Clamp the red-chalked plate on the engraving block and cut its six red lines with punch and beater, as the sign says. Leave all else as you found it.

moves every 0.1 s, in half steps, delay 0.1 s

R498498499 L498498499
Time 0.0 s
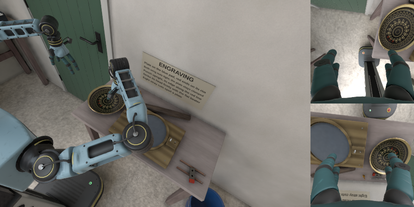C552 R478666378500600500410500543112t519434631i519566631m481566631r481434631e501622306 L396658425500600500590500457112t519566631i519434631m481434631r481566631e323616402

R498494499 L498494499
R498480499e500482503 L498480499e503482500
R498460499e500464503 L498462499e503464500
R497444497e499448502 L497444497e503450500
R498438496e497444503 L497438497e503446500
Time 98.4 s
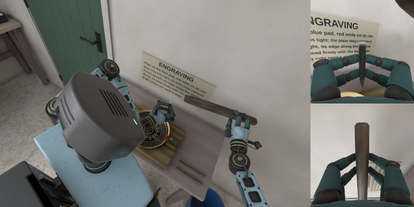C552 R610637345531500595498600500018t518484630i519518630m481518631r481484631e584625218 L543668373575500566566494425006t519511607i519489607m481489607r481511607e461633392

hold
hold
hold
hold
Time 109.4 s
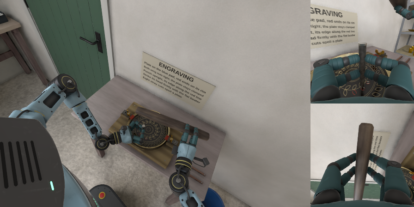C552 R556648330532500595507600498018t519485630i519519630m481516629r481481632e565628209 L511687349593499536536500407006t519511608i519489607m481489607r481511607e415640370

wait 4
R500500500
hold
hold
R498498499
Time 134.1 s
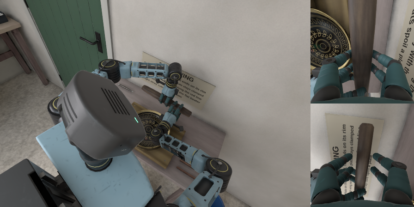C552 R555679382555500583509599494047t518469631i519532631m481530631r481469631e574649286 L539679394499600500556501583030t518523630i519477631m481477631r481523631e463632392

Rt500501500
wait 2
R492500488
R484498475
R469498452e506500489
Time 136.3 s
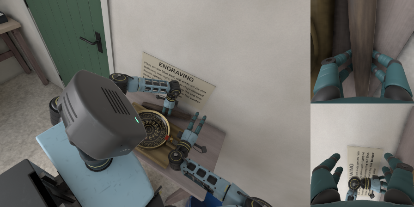C552 R573664349555500583508599494099t519442631i519558631m481558631r481443631e590634252 L547713399499600500527501596032t518524631i519476631m481476631r481523631e473645384

Lt500505500i500495500m500495500r500505500
Lt500510500i500490500m500490500r500511500
L498498499t500511500i500490500m500490500r500511500
Lt500506500i500494500m500494500r500506500
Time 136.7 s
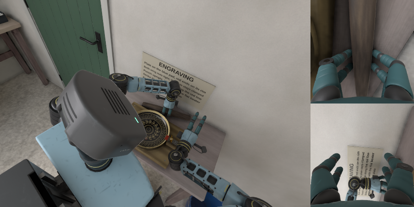C552 R573664349555500583509599495099t519442631i519558631m481558631r481443631e590634252 L547713399500600500527500596046t518531631i519469631m481469631r481530631e473645384

Lt500501500i500498500m500498500
Li500501500
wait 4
R497500500 L496500499
hold
hold
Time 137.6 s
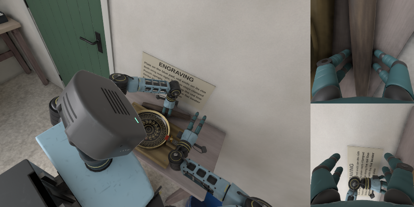C552 R573664349555500583509599495099t519442631i519558631m481558631r481443631e590634252 L547713399500600500527500596052t518534631i519466631m481465631r481535631e473645384

L497498500
hold
hold
L498486499
L498470499t500506500i500494500m500494500r500506500
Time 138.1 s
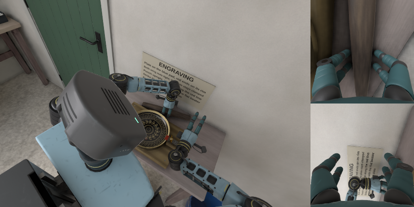C552 R573664350555500583509599495099t519442631i519558631m481558631r481443631e590634252 L547713399500600500527500596052t518534631i519466631m481465631r481535631e473645384

L498444499t500516500i500484500m500484500r500516500
L497420500i500484500
L496394499
L495372496
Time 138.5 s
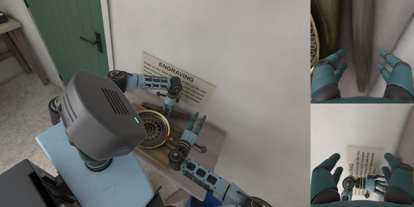C552 R573664350555500583509599495099t519442631i519558631m481558631r481443631e590634252 L547703399500600500527500596079t518548631i519453632m481453631r481547631e472642386

L487360482
L475360464
L461386440
L451418427
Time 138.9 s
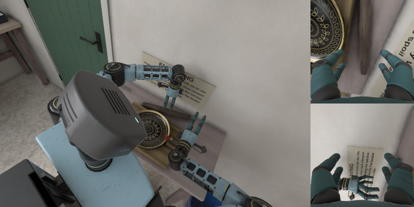C552 R573664350555500583509599495099t519442631i519558631m481558631r481443631e590634252 L545681396500600500527500596084t518550631i519450631m481450631r481550631e469633389

L454454432
L465478448
L478492470
hold
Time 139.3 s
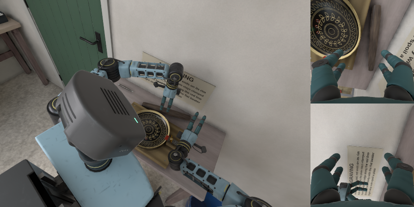C552 R573664350555500583509599495099t519442631i519558631m481558631r481443631e590634252 L538673386500600500527500596084t518550631i519450631m481450631r481550631e463630392

L495500493
hold
hold
hold
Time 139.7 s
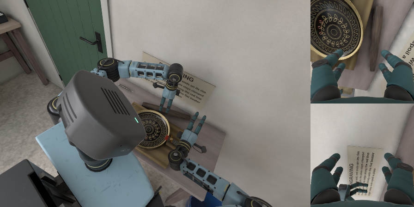C552 R573664350555500583509599495099t519442631i519558631m481558631r481443631e590634252 L538673384500600500527500596084t518550631i519450631m481450631r481550631e462630392

hold
hold
hold
hold
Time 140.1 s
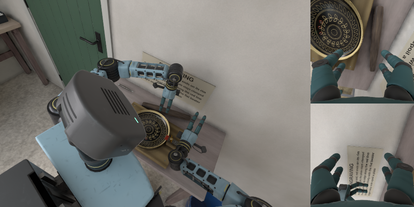C552 R573664350555500583509599495099t519442631i519558631m481558631r481443631e590634252 L538673384500600500527500596084t518550631i519450631m481450631r481550631e462630392

done
